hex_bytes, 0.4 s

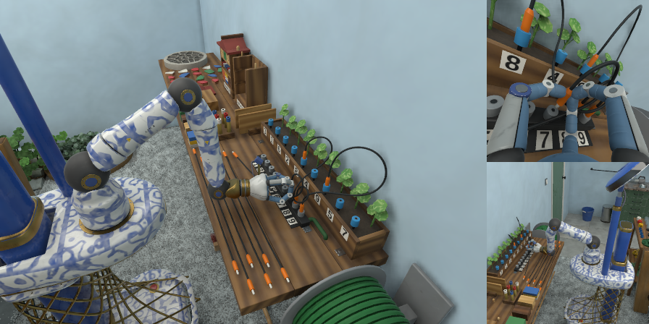R 147 666 732, 100 3 7, 7 -2 -100, 7, tips 0 -11 131, 8 9 132, -3 10 131. Base. Camera 750, -2 61 79, 100 3 0

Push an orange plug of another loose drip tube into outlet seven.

8027FA8007F78007FCE218007FE7F67F38007F480D8007F4800800800
